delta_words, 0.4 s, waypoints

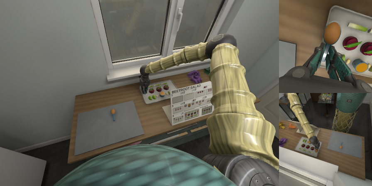R 46 739 694, 0 100 -1, 97 0 25, 14. Base. Head -15 48. Camera 821, 0 74 67, 100 0 0

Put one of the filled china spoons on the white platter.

R right 15 down 41 away 12 ccw 2 close 4 B500500500
